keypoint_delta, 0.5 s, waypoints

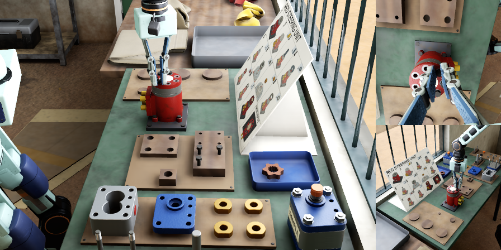R -90 560 1128, -1 100 1, -96 0 -29, 12. Base. Camera 1527, -1 53 85, 100 2 0

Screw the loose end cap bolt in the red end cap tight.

R498500500497500491504500511 B500500500
